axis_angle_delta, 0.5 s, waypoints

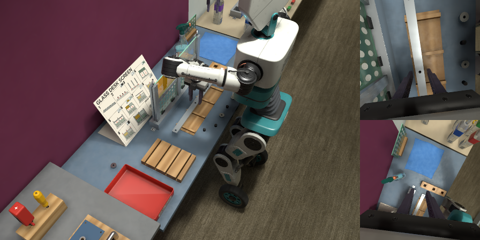R 439 -291 1118, 0 0 -100, -97 -25 0, 39. L 344 86 768, 0 0 -100, -100 1 0, 48. Base. Camera -197 1227 2108, 31 -56 -77, -87 -48 -1

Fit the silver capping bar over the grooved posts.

right position: 0.0 0.0 0.0
left position: 0.0 0.0 -2.0; rotation: 0.66 -0.75 -0.02 0.1
base: 0.0 0.0 0.0
